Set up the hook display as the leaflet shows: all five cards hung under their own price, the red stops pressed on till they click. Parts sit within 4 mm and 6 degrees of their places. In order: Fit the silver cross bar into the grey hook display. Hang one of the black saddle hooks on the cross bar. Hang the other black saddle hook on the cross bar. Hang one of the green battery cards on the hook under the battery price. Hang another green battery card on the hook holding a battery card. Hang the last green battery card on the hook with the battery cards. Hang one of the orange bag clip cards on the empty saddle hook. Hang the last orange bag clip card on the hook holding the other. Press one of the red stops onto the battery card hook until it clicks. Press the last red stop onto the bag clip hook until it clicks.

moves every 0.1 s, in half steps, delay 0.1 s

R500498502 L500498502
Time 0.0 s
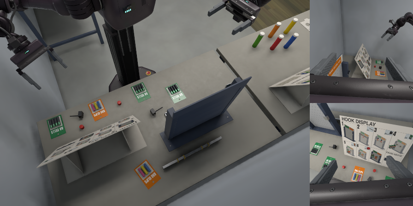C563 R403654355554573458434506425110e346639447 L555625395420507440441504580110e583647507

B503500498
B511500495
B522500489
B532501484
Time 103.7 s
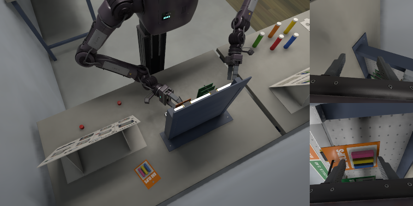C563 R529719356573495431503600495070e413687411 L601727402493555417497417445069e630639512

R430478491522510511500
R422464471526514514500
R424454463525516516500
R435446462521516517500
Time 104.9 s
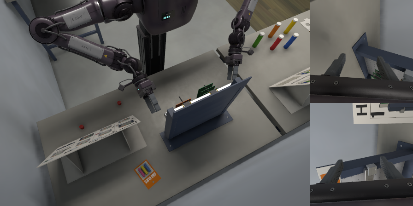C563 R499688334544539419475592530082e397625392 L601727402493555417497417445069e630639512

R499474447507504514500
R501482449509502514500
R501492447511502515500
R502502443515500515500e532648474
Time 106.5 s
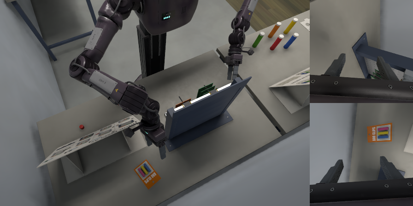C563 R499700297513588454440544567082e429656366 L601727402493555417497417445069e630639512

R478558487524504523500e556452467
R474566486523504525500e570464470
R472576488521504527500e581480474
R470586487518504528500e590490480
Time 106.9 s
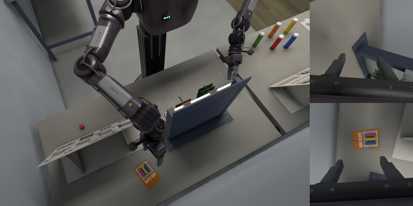C563 R495713294496596471437520575082e440645359 L601727402493555417497417445069e630639512

R472590486511504525500e588504488
R476588480504502519500
R481580484499498514500
R488560487496496507500
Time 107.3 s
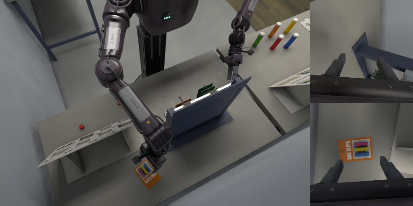C563 R489733290477595481437501577082e458646357 L601727402493555417497417445069e630639512

R493536492495498503500
R496514499
hold
hold
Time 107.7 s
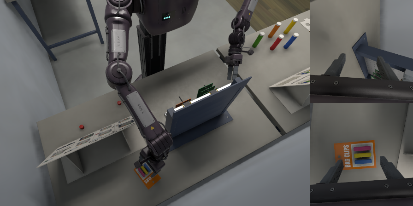C563 R488742287474594478435500576082e464651357 L601727402493555417497417445069e630639512

hold
hold
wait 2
R493514503500500500497
R487530501
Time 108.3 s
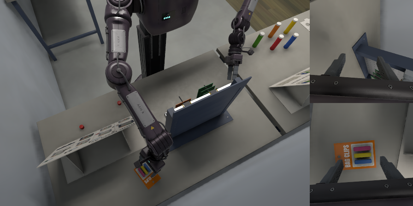C563 R488743287474594478436500576082e464651357 L601727402493555417497417445069e630639512

R486534499
R488532498
R490526498498500500497
R492520498
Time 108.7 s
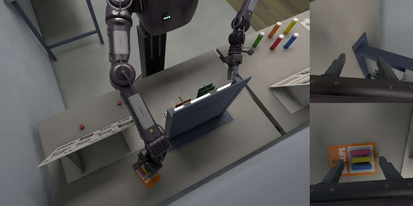C563 R486750287474594478436500576076e466655359 L601727402493555417497417445069e630639512

R494510501500500500497
R498502502
R498498502498500500497
hold
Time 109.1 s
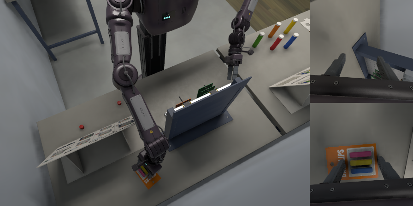C563 R485753286474594478435500576070e468656359 L601727402493555417497417445069e630639512

R497496503500500500497
hold
R499498504500500500497
hold
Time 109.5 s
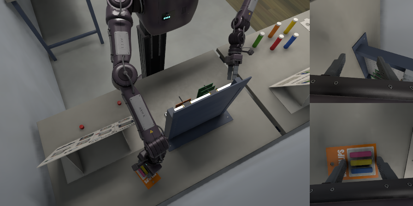C563 R485753286474594478436500576064e468656359 L601727402493555417497417445069e630639512

R497498503500500498497
hold
R497498503500500500497
hold
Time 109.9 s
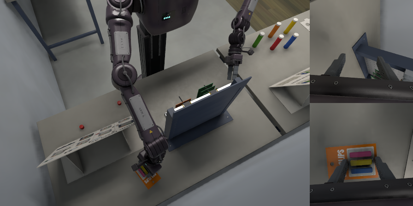C563 R485753286474594478436500576058e467656359 L601727402493555417497417445069e630639512

R497498503500500500497
hold
R497496503500500500497
hold
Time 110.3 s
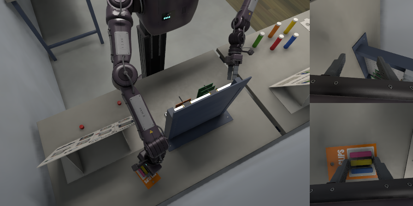C563 R485753286474594478436500576053e468656359 L601727402493555417497417445069e630639512

hold
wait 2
R499472504498500498497
R503444505499502496500
R511428504499502487500
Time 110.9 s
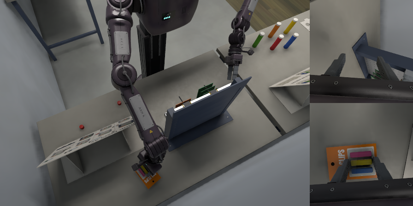C563 R485750286475594478435501576053e465655359 L601727402493555417497417445069e630639512

R521424508497504477500
R526424514493504474500
R529430518493504476500
R530434521490506478500
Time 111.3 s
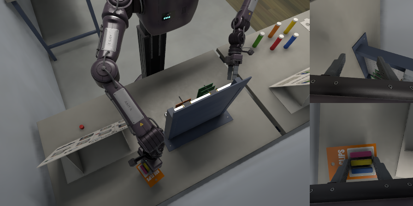C563 R489734287487596475438512578052e450648358 L601727402493555417497417445069e630639512

R532436521490506478500
R530440525490506478500e453480510
R527442526488506477500e454484513
R525444528488506479500
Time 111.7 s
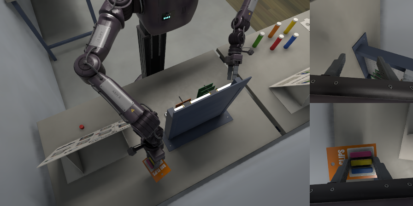C563 R497719293504594467446530579052e434643361 L601727402493555417497417445069e630639512

R520448529486506479500
R518454530486506479500
R514458532486506481500
R509462533486506481500
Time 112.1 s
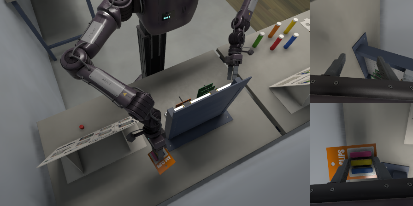C563 R502709298516589458455545577052e426642364 L601727402493555417497417445069e630639512

R505466534486504481500
R498474536483504482500
R494480538483506482500
R489488541483504482500
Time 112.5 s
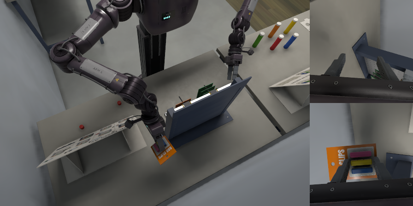C563 R503702305526580447465559573052e415641371 L601727402493555417497417445069e630639512

R485494542481504482500
R480504545481504482500
R477510548481502484500
R475518550481502484500
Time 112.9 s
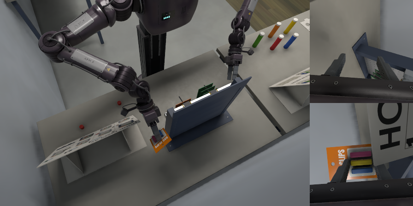C563 R500701314534568435477573565052e404639382 L601727402493555417497417445069e630639512

R477522550481502484500
R479524549481502486500
R482524547480502488500
R484526548480502488500
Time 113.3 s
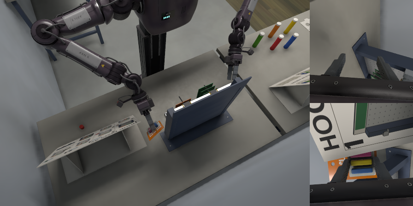C563 R495706326540555426486583554052e396636393 L601727402493555417497417445069e630639512

R487528550478502487500
R495528554478504487500
R501528555478506489500
R509524555477506491500
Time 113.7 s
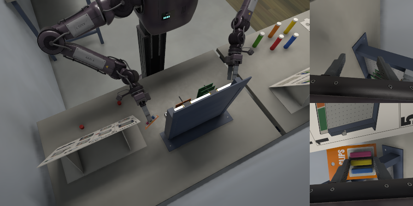C563 R492713338542538418496592540052e401649389 L601727402493555417497417445069e630639512

R514520550479506493500
R519516545481506494500e535592509
R522512539485506495500e521592543
R523508536487508495500e513586566
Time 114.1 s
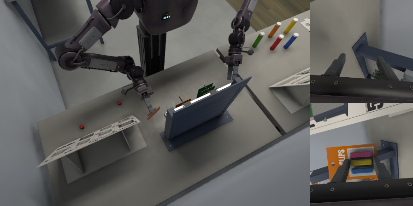C563 R495718348541525412501596527052e407665388 L601727402493555417497417445069e630639512

R521508535487508495500e513578574
R525510536486508497500e522576580
R538508541484510499500e537584594
R548506545482514498500e558586602
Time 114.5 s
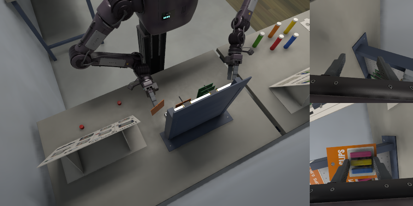C563 R502720357535513407505599516052e413688410 L601727402493555417497417445069e630639512

R552504542482516500500e574578604
R556502536483518503500e586566598
R557502530485520503500e595554590
R552500523487518503500e594538579
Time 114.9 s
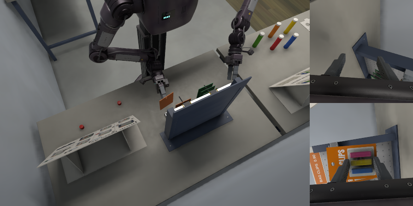C563 R512721364524502403505600503052e426700427 L601727402493555417497417445069e630639512

R541498517491516502500e579522562
R528498512496510501500e556512543
R511498504498504502500e526504520
hold
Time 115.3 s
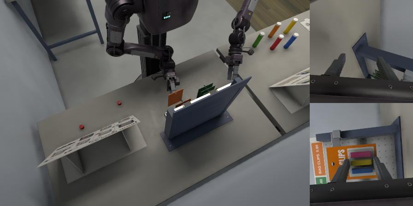C563 R522721368512495401503600495052e443706441 L601727402493555417497417445069e630639512

hold
hold
hold
hold
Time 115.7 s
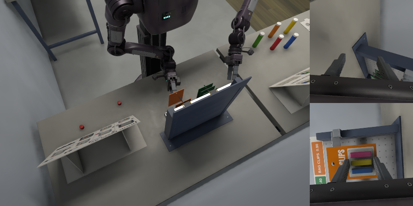C563 R522721368512495401502600495052e444706442 L601727402493555417497417445069e630639512

hold
R496500499
hold
hold
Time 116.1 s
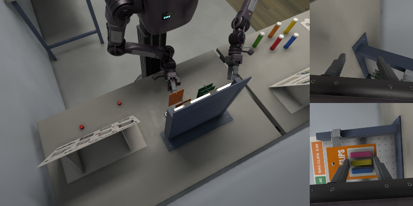C563 R522721368512495401502600495052e444706442 L601727402493555417497417445069e630639512

hold
R504494491e509502508
R508488479e513502515
R511488478e514500513
R508492479e515500507
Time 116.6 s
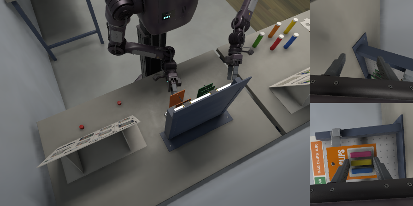C563 R524720365512495401502600495052e446706444 L601727402493555417497417445069e630639512

R508496479e516502503
R508498479500500500500e516504503
R508498479e516504503
R508498479e516502501
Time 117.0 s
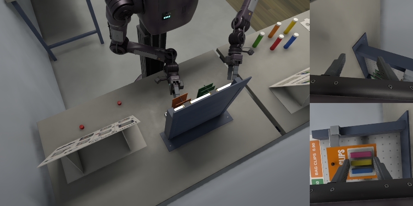C563 R526719361512495401502600495052e448706444 L601727402493555417497417445069e630639512

R505498487
hold
hold
hold
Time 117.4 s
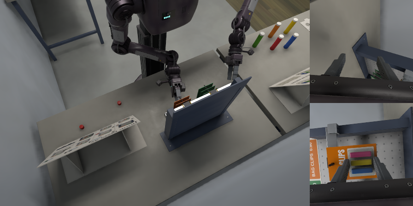C563 R528719358512495401502600495052e450706444 L601727402493555417497417445069e630639512

hold
R498500502500500500517
hold
hold
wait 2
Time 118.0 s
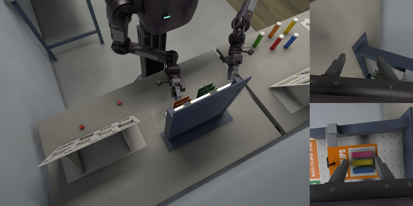C563 R528719358512495401502600495066e450706444 L601727402493555417497417445069e630639512

hold
hold
hold
R485498523e493492531
R472500543502498498497e476484548
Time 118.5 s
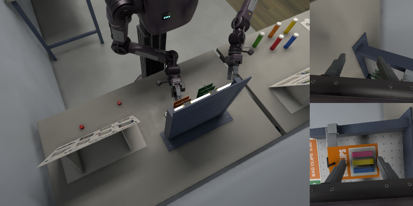C563 R527719358512495401502600495069e450706444 L601727402493555417497417445069e630639512

R460510534509490498500
R452520516515482499500
R448528503520478500500
R449530501525476499500
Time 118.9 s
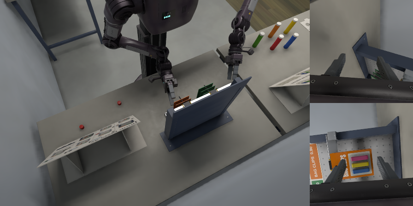C563 R519722365521503402503600504066e437702450 L601727402493555417497417445069e630639512

R451528502527476500497
R450528504526476501500
R450528504528478504497
R453528502528480504500
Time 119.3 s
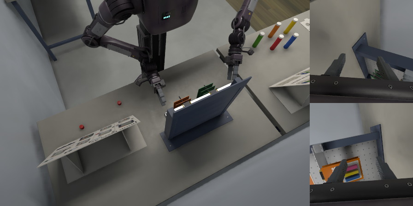C563 R508729365538523411499597525060e415691444 L601727402493555417497417445069e630639512

R453528502528480504497
R452526504529480506500
R452524504531482509497
R452524504531484509500
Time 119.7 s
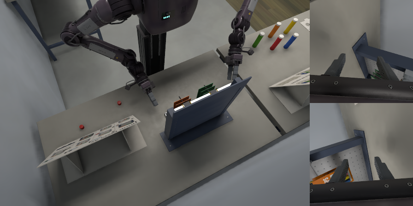C563 R498735366550543425490589545054e398675430 L601727402493555417497417445069e630639512

R452520506530486511497
R452516506530488511500
R452514506530488511500
R455512509528490512500
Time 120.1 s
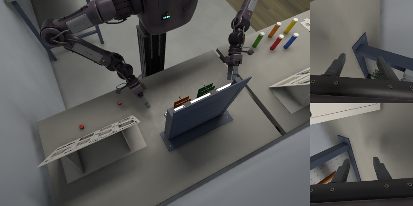C563 R487740367553563443478575563051e391652410 L601727402493555417497417445069e630639512

R453508510530490513500e565376377
R447504511532492513500e577378398
R441500508530494514500e577388426
R440500514532494515500
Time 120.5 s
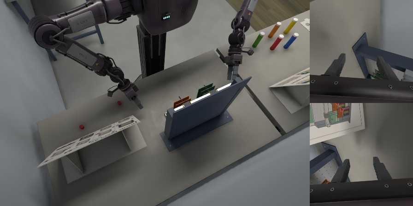C563 R476742369549579463467556576051e403624383 L601727402493555417497417445069e630639512

R435498515532494515500
R434496515532496515500
R431496516534498515500
R429498518534498515500
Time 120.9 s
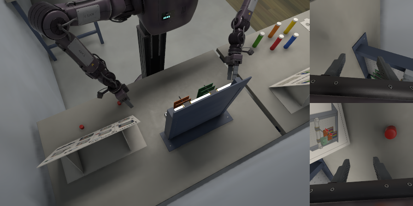C563 R460741372539591489458528586051e419603376 L601727402493555417497417445069e630639512

R429502518532496515500e535474489
R433504516530498514500e532488486
R446506515522498511500e521498488
R461506510515498507500
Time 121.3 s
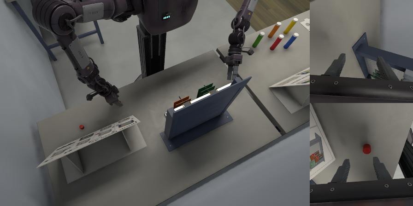C563 R447742375530595508456506589051e424600374 L601727402493555417497417445069e630639512

R478504506509500504500
hold
hold
hold
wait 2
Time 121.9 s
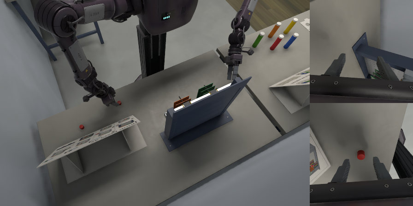C563 R443743376528595514455500589051e425600373 L601727402493555417497417445069e630639512

hold
R502498502
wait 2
R503516503500500500496
R509532506500498500500
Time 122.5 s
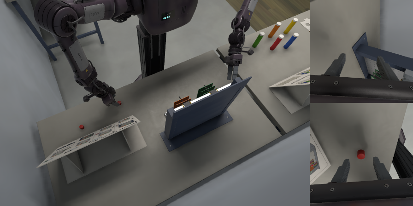C563 R443742376528595514455500589051e426600373 L601727402493555417497417445069e630639512

R509536506
R509532506
R507528506500500502496
R505522507
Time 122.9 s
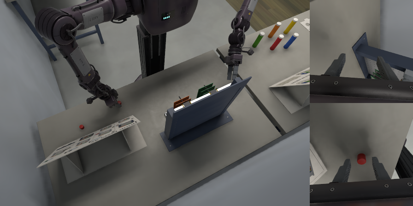C563 R446751377528595514454500589044e422609371 L601727402493555417497417445069e630639512

R503512503500500500496
Re491506504
R500498502498500500496
hold
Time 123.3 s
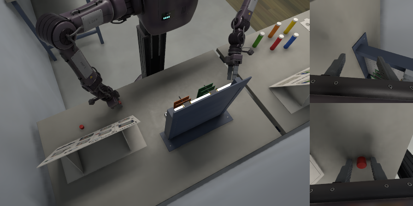C563 R446753377527595515454499589040e421611371 L601727402493555417497417445069e630639512

R502498502500500500496
hold
R500500502500500500496
hold
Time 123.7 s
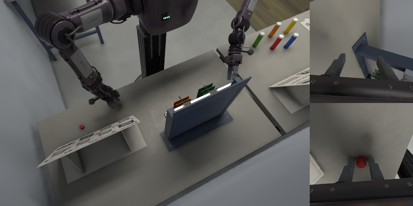C563 R446753377527595514454500589032e420611371 L601727402493555417497417445069e630639512

R500498502500500500496
hold
R500498502500500500496
hold
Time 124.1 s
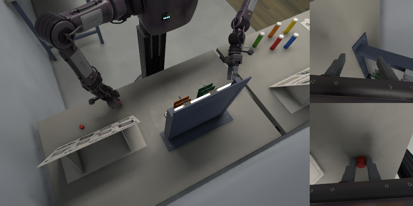C563 R446753378527595514454500589024e420611371 L601727402493555417497417445069e630639512

R500500502500500500496
hold
R498500502500500500496
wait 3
R504474501498500498500
R510454502495500495500
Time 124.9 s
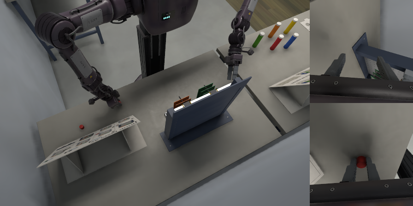C563 R446752378527595514454500589021e421609372 L601727402493555417497417445069e630639512

R530460504486500489500
R549476508477500483500e485492513
R558482508472500480500e479508512
R560484505472500478500e470518514
